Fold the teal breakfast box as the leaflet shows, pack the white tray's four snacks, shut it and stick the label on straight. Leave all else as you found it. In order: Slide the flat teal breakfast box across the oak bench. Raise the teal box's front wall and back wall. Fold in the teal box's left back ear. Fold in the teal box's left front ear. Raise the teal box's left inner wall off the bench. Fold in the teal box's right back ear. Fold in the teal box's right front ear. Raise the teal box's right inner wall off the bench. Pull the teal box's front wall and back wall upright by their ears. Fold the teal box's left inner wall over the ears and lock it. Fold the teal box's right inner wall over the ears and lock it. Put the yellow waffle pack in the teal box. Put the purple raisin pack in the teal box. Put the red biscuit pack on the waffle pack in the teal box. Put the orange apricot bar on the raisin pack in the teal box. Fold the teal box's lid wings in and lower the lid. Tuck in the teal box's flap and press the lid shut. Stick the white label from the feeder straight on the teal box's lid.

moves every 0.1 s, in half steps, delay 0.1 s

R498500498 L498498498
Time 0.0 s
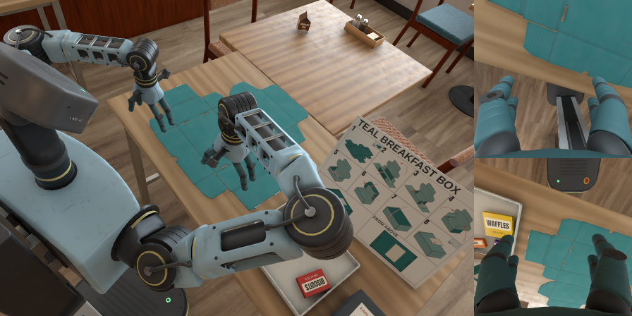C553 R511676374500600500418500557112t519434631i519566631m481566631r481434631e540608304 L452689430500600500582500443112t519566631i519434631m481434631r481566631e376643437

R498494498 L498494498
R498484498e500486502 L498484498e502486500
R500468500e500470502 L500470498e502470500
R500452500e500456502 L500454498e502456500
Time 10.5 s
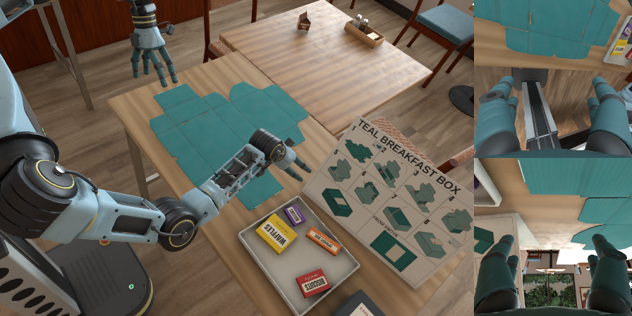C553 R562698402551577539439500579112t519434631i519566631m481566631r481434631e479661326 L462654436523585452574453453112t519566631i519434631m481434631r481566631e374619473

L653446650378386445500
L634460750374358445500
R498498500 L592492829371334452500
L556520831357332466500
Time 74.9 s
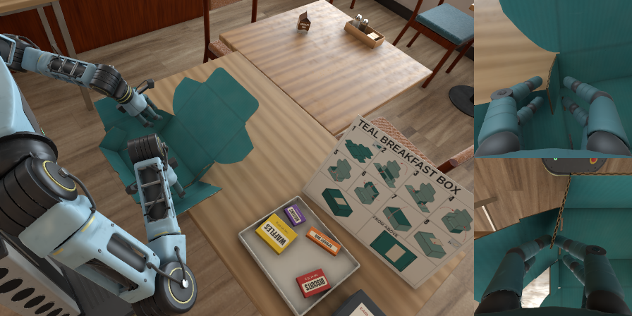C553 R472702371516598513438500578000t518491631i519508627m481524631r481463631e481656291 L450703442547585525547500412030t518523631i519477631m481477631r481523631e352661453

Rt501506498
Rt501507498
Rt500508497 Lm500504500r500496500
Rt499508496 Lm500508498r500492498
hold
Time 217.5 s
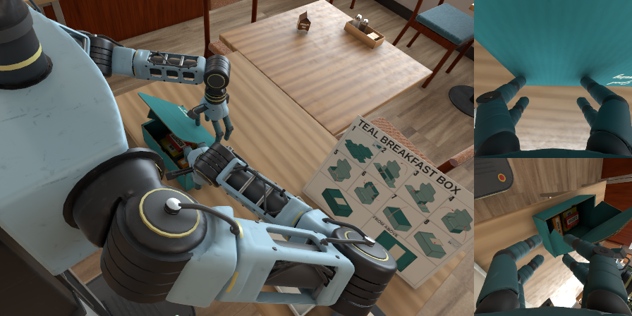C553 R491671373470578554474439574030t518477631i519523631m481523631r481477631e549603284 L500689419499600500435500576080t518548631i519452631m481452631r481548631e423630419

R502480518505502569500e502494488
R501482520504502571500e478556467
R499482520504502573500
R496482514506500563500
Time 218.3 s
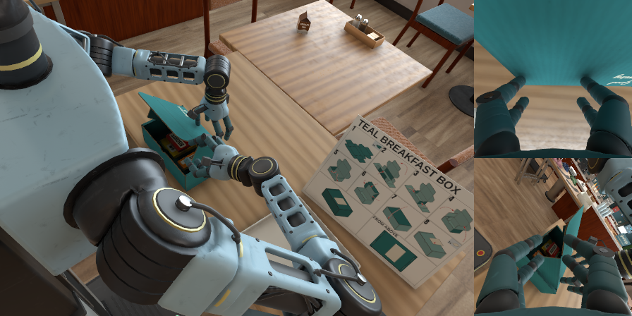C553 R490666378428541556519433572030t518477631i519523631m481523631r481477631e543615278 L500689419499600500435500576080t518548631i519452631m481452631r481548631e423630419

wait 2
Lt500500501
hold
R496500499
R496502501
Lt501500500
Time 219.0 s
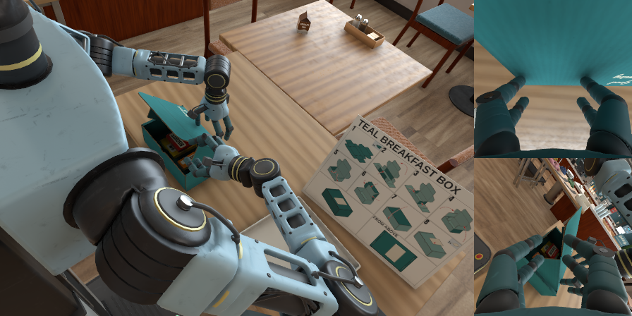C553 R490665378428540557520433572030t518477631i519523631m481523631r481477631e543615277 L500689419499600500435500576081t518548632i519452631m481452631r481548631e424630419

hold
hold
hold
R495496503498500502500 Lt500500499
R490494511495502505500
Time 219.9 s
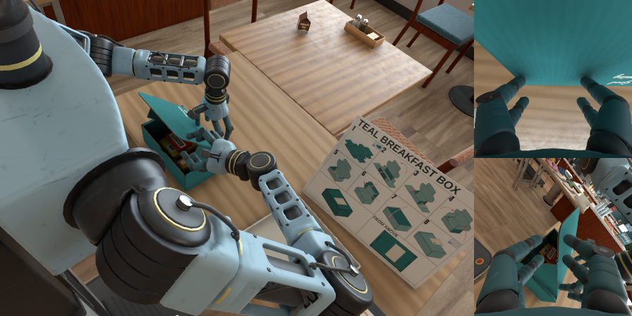C553 R487665383427539556523437574030t518477631i519523631m481523631r481477631e543616281 L500689419499600500435500576081t519548631i519451631m481452631r481548631e423630419

R471498532e497504540
R479498523e498500530
Re500498518 Lt500500501
hold
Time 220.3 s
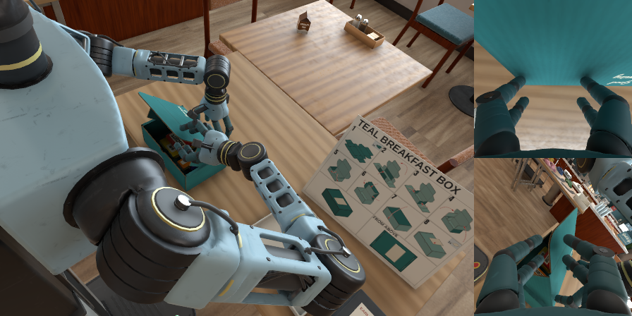C553 R483664389427539556524437574030t518477631i519523631m481523631r481477631e542617288 L500689419499600500435500576080t519548631i519452631m481452631r481548631e424630419

hold
R498500498
hold
Rt500505500i500495500m500495500r500506500
hold
Rt500505500m500495500r500506500
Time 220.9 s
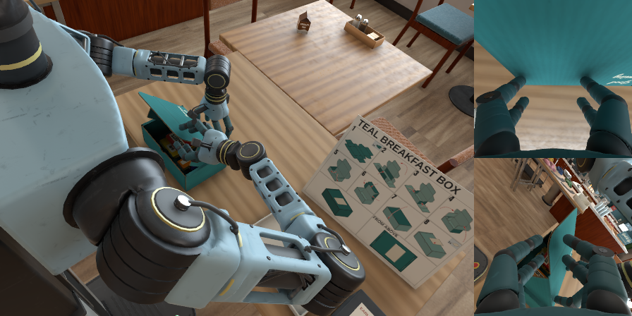C553 R483664389427539556524437574026t518479631i519521631m481521631r481479632e542617289 L500689419499600500436500576080t519548631i519452631m481452631r481548631e424630419

Rt500505500i500495500m500495500r500506500
Rt500505500i500496500m500495500r500506500
Rt500505500i500496500m500495500r500506500 Lt500500499
Rt500505500i500496500m500495500r500506500
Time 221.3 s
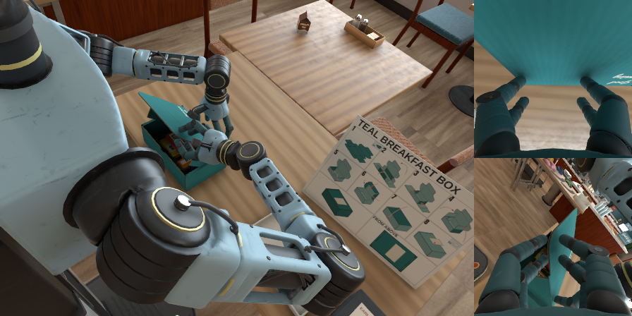C553 R483664389427539556524437574015t518485631i519516631m481516631r481486632e542617289 L500689419499600500436500576080t519548631i519452631m481452631r481548631e424630419

Rt500505500i500496500m500495500r500506500
Rt500505500i500496500m500495500r500506499
Rt500505500i500496500m500495500r500502499
Rt500505500i500496500m500495500
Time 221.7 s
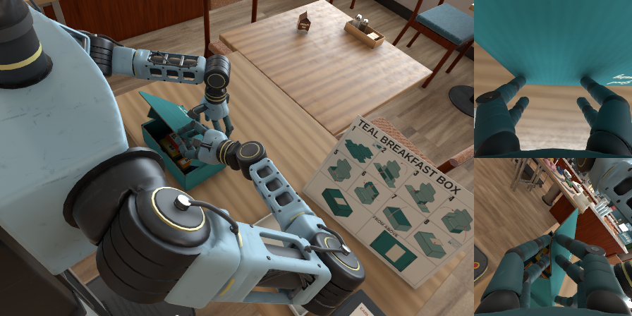C553 R483664389427539556524437574005t518491631i519512631m481510631r481491632e542617289 L500689419499600500435500576080t518548630i519452631m481452631r481548631e424630419

Rt500501499i500497499m500497498r500505498 Lt500500501
Rt500507496i500487494m500487493r500516493
Rt500514492i500478488m500477487r500526486
Rt500517490i500474484m500473483r500529482 Li500499500
Ri500475485m500475485
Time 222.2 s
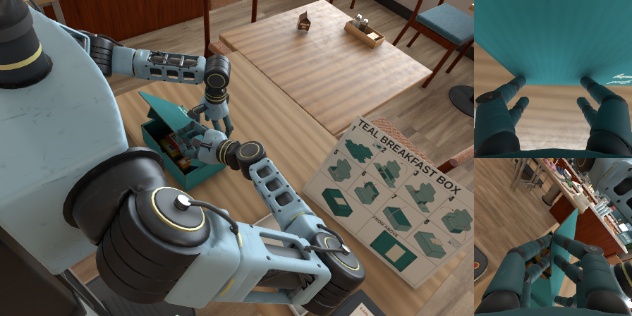C553 R483664389427539556524437574000t518494630i519509630m481507630r481493631e542617289 L500689419499600500435500576080t518548631i519452631m481452631r481548631e424630419

hold
Ri500476486
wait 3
L504502501
L512504504t501500499
L523508509502502500500
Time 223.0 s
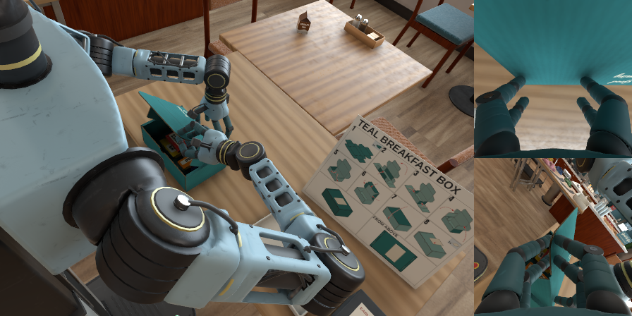C553 R483664389427539557524437574000t518494630i519509630m481507630r481493631e542617288 L500689419499600499435500576081t518548631i519452631m481452631r481548631e424630419

L532512514502504500500i500501500
L536520519t499500500
L534528521500502498500
R494502497505498493500 L526534520
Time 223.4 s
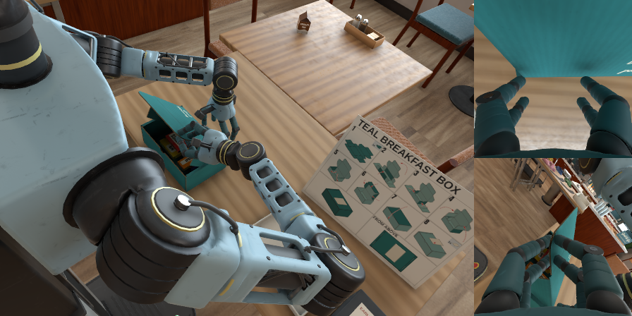C553 R483664389427539557524437574000t518494630i519509630m481507630r481493631e542617288 L506692422499600500437499577080t519548631i519452631m481452631r481548631e429629417

R491508493514498484500 L518532515
R485518488527498467500 L507524507
R480526485536500454500 L500514500
R480528485542500447500e512480500
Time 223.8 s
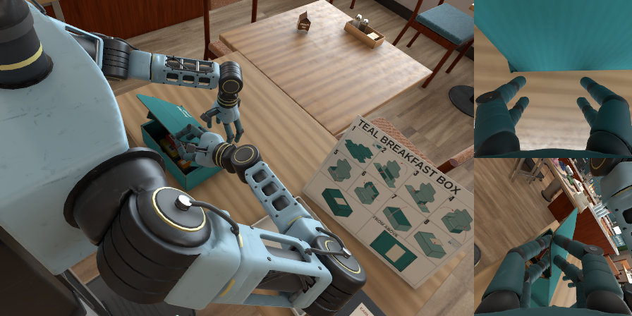C553 R481666388432541560516428568000t518495630i519509630m481507630r481493631e542617287 L509697425500600500437500578080t518548631i519452631m481452631r481548631e434628415

R479524489543500447500e524454530
R479522491545498448500e533412581
R487526492548498444500t500514492m500477486r500529481e526404606
R499534492549500436500e509440586
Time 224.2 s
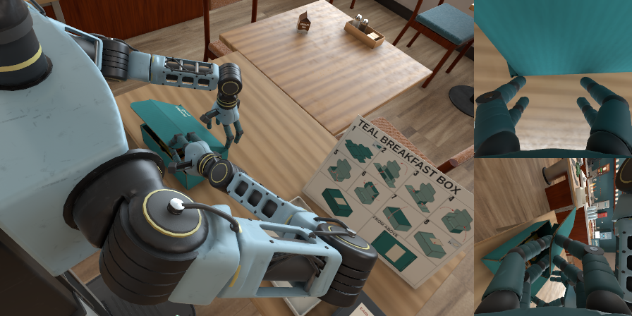C553 R478671386444542571492412546000t518495629i519509630m481506630r481492631e545611291 L509698424500600500437500577080t518548631i519452631m481452631r481548631e434629415

R507540495552502432500e491500539 L496500499
R506538497552502432500e480548497
R504536499551502434500e474572472
R506530499544502441500e471568474 Li500499500
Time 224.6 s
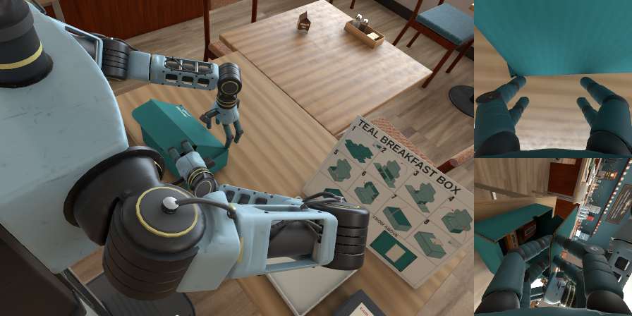C553 R479678386461535585454412516000t518495629i519509630m481506630r481492631e544611299 L509698424500600500437500577080t518548631i519452631m481452631r481548631e434629415

R506524501534502454500e476550481
R504514503522502469500e482534487
Li500501500
Li500501500
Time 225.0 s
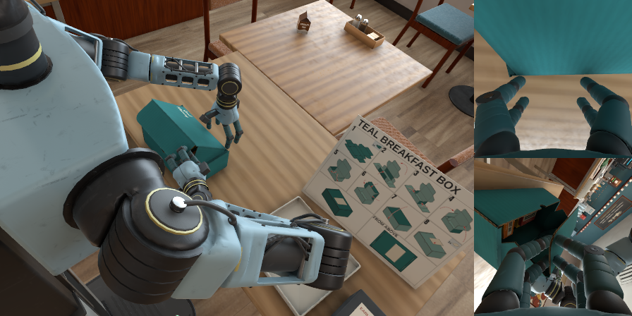C553 R480681387468529590438422503000t518495629i519509630m481506630r481492631e541617296 L509698424500600500437500577081t518548631i519452631m481452631r481548631e434629415

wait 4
R500500500t500513493m500478487r500530480
hold
hold
hold
R506496499494506487500t500508496i500486493m500487493r500518490
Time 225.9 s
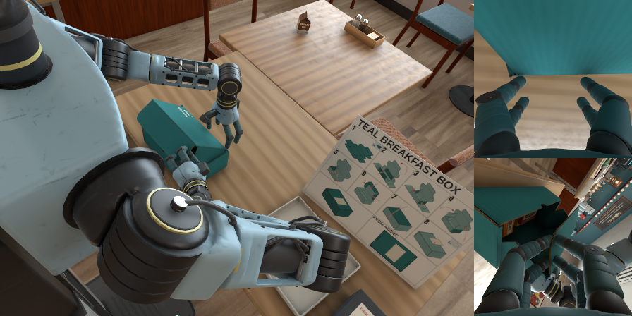C553 R480681387469528591437423502000t518495629i519509630m481506630r481492631e540618296 L509698424500600500437500577080t518548631i519452631m481452631r481548631e434629415

R512494500485510476500t500501500i500499500m500499500r500502500
R512492498480514469500t500498500i500502500m500502500r500498500
R508496497478516469500t500496500i500503500m500504500r500497500 L496500499
R507498495480516471500t500490500i500508500m500510500r500490499 L496500499
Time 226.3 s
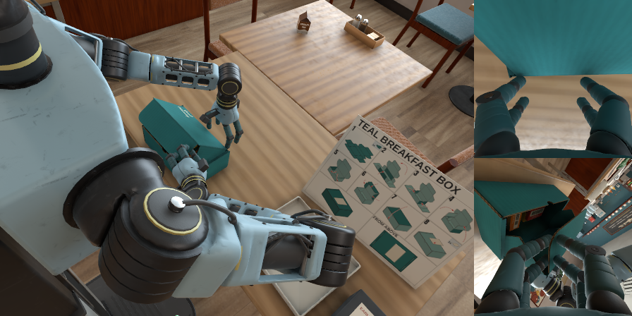C553 R482680387479540589427433514005t518493630i519514630m481509630r481488632e542614299 L509698424500600500437500577080t518548631i519452631m481452631r481548631e434629415

R505500495482516471500t500476501i500522500m500524500r500477498
R505502495485514476500t500479501i500523499m500520501r500479498
R505502497491512479500i500522499r500487499e493502519
R506504499494508481500i500515499
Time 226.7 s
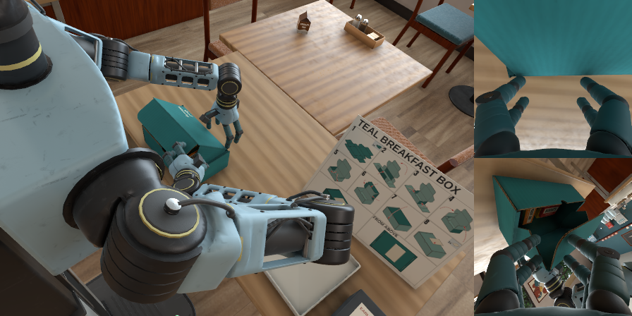C553 R483680386492550586420445525045t518472631i519533630m481527631r481471631e542611304 L508698425500600500437500577080t518548631i519452631m481452631r481548631e434629415

R506502499498508482500t500499500i500509499e490518499
R506502499501506480500i500504500r500501500
R506504497503508480500i500499500e487526492
R508506499505504478500i500496501e488530486
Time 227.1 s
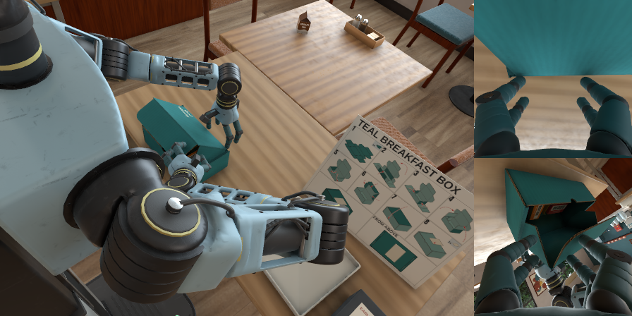C553 R485680386501551586416454528059t518470631i519545629m481530631r481469631e541613305 L508698425500600500437500577080t518548631i519452631m481452631r481548631e433629415

R510508499509502479500i500493501
R512508502513500480500i500490502
R514506502515500478500i500487502
R511508506517500476500i500485501 L500496502500500500500
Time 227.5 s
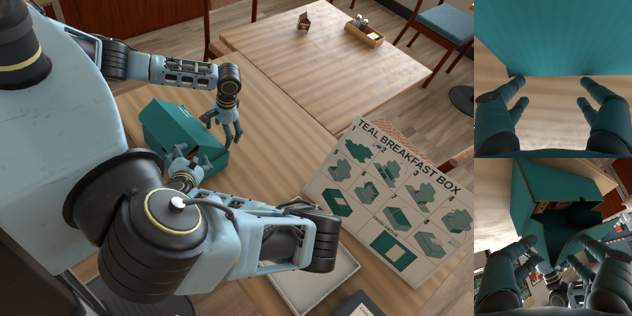C553 R486681386507546588411463527060t518470631i519546630m481530631r481469631e539618303 L508698425500600500436500577081t518548631i519452631m481452631r481548631e433629415

R511508510519500476500i500484500e479528493 L501494504500498500500
R510508514522500475500i500483500e476536487 L496482501
R508508513522502475500i500484499 L489472494500496500500
R508508513520500474500i500486499 L476462483
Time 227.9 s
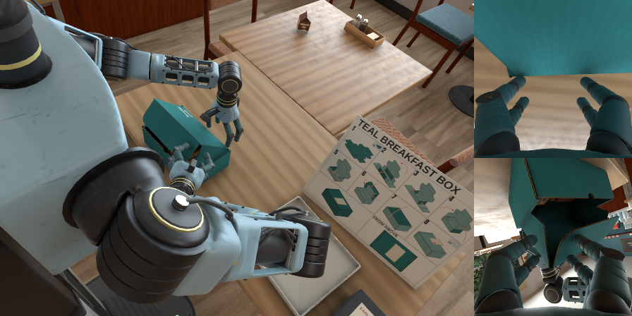C553 R488683388513535593407473523050t518470631i519536631m481530631r481470631e536622302 L508696425500600500435500576080t518548631i519452631m481452631r481548631e434629415

R508508513517500476500 L467462473
R508508515515500476500 L467468473
R508508515515500478500i500494499 L473478476
R503510508513500480500i500495499 L480492481
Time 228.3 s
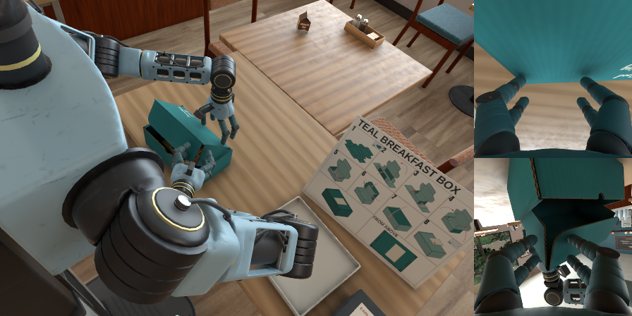C553 R490684391517522596403485521043t518470631i519529631m481530631r481470631e531627303 L504690422501600500434500575080t518548631i519452631m481452631r481548631e427630418

R500514502510500483500i500497500 L484504486
R496518497508500485500i500498500 L487508488i500501501
R495520495508500487500i500499500 L489510490
R495520495506500489500i500499500 L491510491
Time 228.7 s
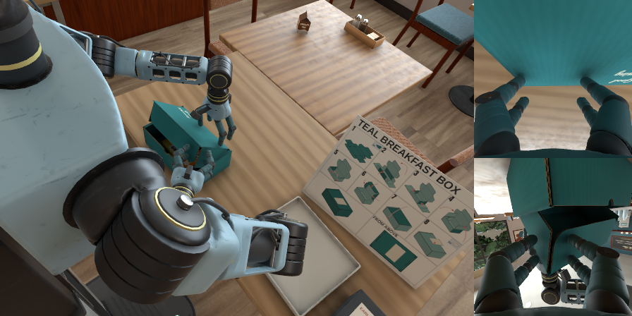C553 R490686391518516597402492520044t518470631i519529631m481530631r481470631e529629304 L502690420501600500434501575081t518548631i519451631m481452631r481548631e425630418

R494518497506500489500i500501500e480518497 L493510493
R494518497506500489500e479520493 L493510493
R494516497506500489500i500501500e479520491 L493510493
R495516495504500488500i500502500e481518493 L493510493
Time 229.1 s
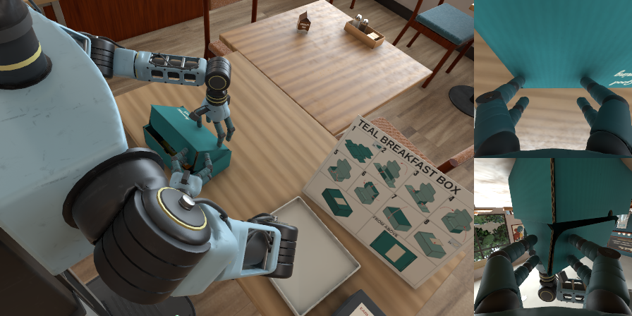C553 R489689390519511598402498519045t518470631i519531631m481530631r481470631e525632304 L501691419501600499434501575081t518548631i519451631m481452631r481548631e424631418

R495516495503500490500 L493512493i500502500
R494516497i500502500 L493512493i500503500
R494516497503500494500i500502501 L493512493
hold
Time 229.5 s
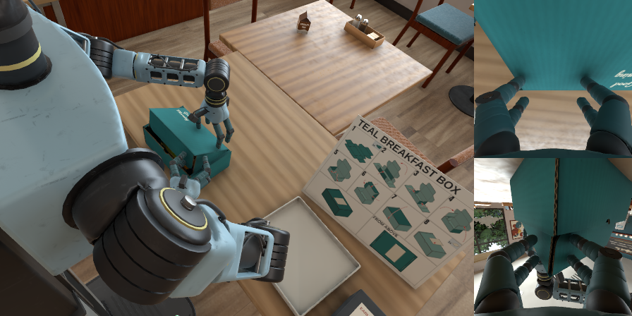C553 R488692389519509598402503519047t518470631i519532631m481531631r481470631e522635303 L501692419501600499434501575081t518548631i519452631m481452631r481548631e424631418

Ri500502501 Lt501500500
hold
Lt501500501i500503501
hold
R496498497t500505500r500505500 Lt501499501
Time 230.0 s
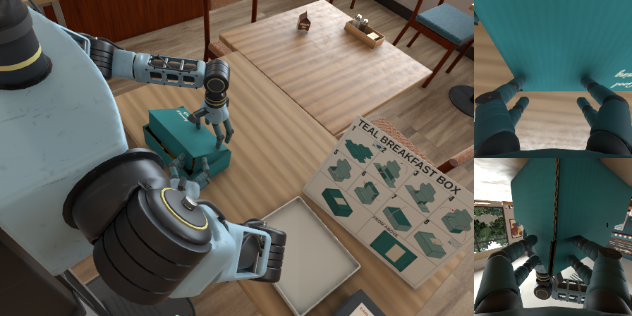C553 R488693389519508598402504519048t518470631i519534631m481531631r481470631e521636303 L501692419501600499434501575081t518549631i519452631m481452631r481548631e424631418

R494494473i500500499e504506472 L499508494502498502500
R493488445e515504450 L503510492502496502500
R519476408t500505500r500505500e539490419 L503510490502496500500
R550468384501502504500t500505500i500501500r500505500e554474396 L501510490504498499500i500502501
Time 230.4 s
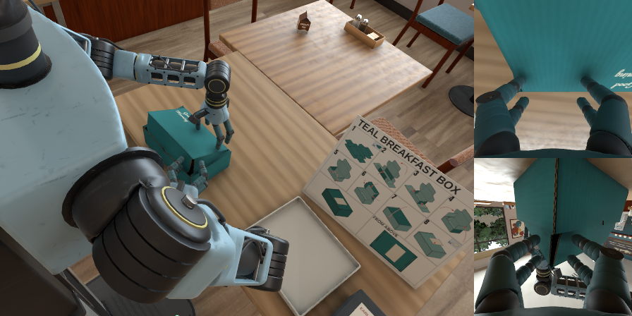C553 R487692384519508598402505519044t518474631i519535631m481531631r481474631e522636299 L501692418500600499433500575080t519549631i519453631m481452631r481548631e424631417

R576472369509512519500i500501500e549470379 L497512490505498497500t500498500
R589480365517524537500t500503499i500492500m500491499r500506499e529476375 L497514492507500495500t500497500i500500501
R591490363522532549500t500501500i500495500m500495500r500502500e515476387 L495516491507500493500i500498501
R593494363523534556500i500488500m500495500e511470401 L493518493507500493500
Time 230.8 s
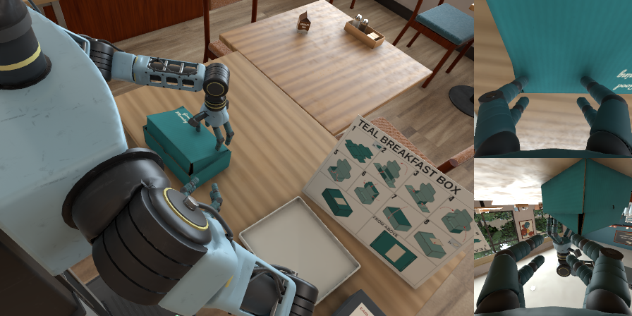C553 R502688359529507596405487529035t518479630i519531631m481526631r481480630e530631275 L501694417502600502433500574075t519547631i519456632m481452631r481548631e423632417

R593494365525536556500i500490500m500495500e512464413 L493518493507500493500t500500499i500495500
R595494364525536556500i500496500e511458419 L495518495507500495500i500494500
R595494364525536556500i500496500e509454420 L495518495506500497500t500501500
R596494362524536558500t500506499i500492498m500491498r500509498 L497516495i500493499
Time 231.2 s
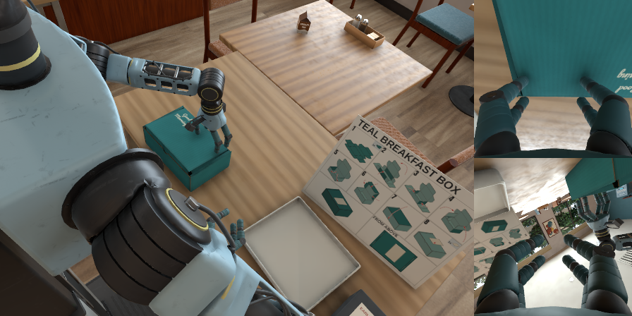C553 R516687339543506590420457542028t518479631i519523631m481522631r481479631e532626264 L500696417506600504433501574076t519547631i519456632m481452631r481548631e421633416

R593494363524538558500t500500501i500498500m500499500r500499500 L499514496i500493499
R593492363522538558500t500499500 L499512496i500493499
R593492363523536556500i500502501r500496501
R595492366523536556500
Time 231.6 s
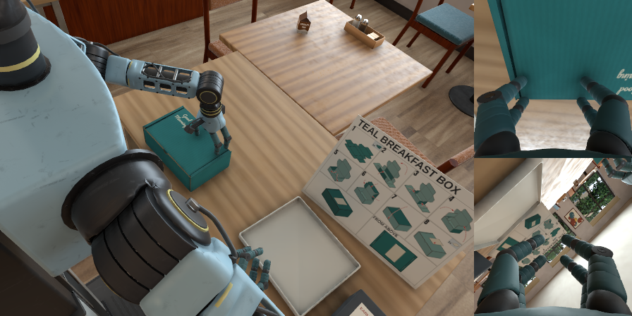C553 R532686315558512580449428548024t518480631i519520630m481520631r481480630e533616250 L500697416506600505433500574079t519548631i519453631m481452631r481548631e420633416

R595492366523536556500 L498504498i500494499
R595492366523536556500 L498498498
R593492365523536556500 L498482498
R593492367523536556500 L498464500i500499500
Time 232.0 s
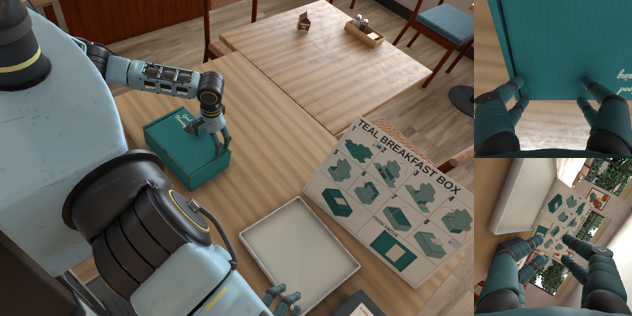C553 R549685292568524570486411544026t518479631i519521631m481520631r481479631e532602239 L500697416506600506433500574084t519548631i519449631m481452631r481548631e421633416

R588490371521536553500 L494438503500498500500i500503501
R583490378519534551500 L481422507498496502500i500504501
R566492404515528540500 L449426519493492507500
R546494432510520528500 L417444529486486512500
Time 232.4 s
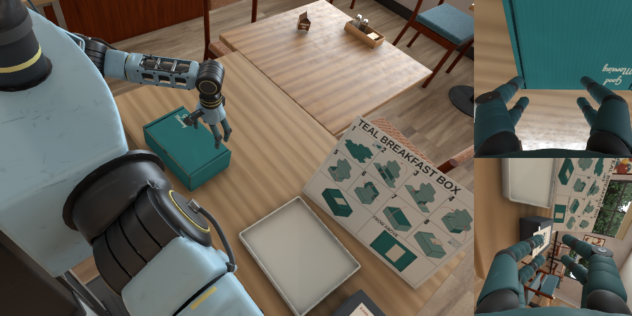C553 R565684270571538560522408532026t518479631i519521631m481521631r481479631e529589232 L498686417505600505432500573082t519548631i519450631m481452631r481548631e419632418

R523496463506512515500 L396464538484484516500
L396476538482482516500
L413486531486486514500
R498498500500500500500 L439492520490490511500
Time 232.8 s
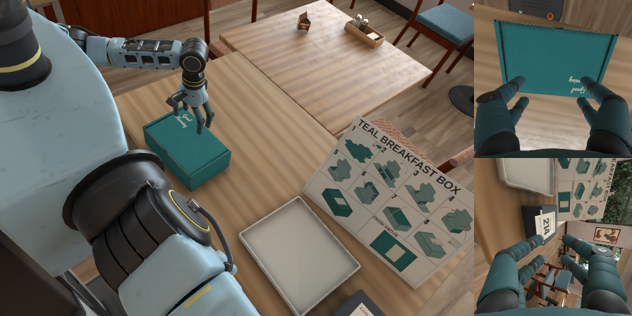C553 R569684263571542556533409526026t518479631i519521631m481521631r481479631e527584230 L482680422498600497425500567081t519548631i519451631m481452631r481548631e408629423

L466496512
hold
hold
R498500502
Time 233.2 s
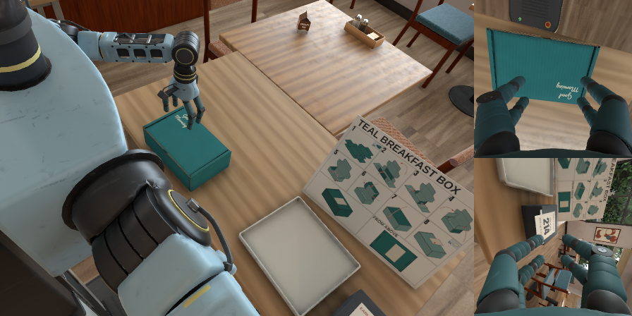C553 R569684263571542556533409526026t518479631i519521631m481521631r481479631e527584230 L477679424494600494423500564081t519548631i519451631m481452631r481548631e403627424

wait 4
R496498501 L496500501
hold
hold
hold
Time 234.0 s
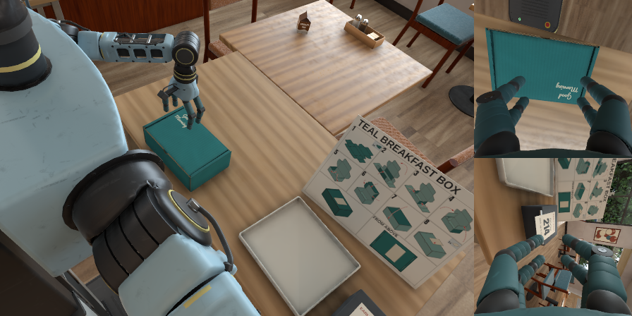C553 R569684264571542556533409526026t518479631i519521631m481521631r481479631e527584230 L476679425494600494423499564081t519548631i519451631m481452631r481548631e403627424

L498500500
hold
R500504502 Lt500489500i500511500m500512500r500488500
R501512504502500498500 Lt500488500
R507530507503500496500 Lt500489500i500511500m500512500r500488500
R515550512505500493500 Lt500488500i500511500m500512500r500488500
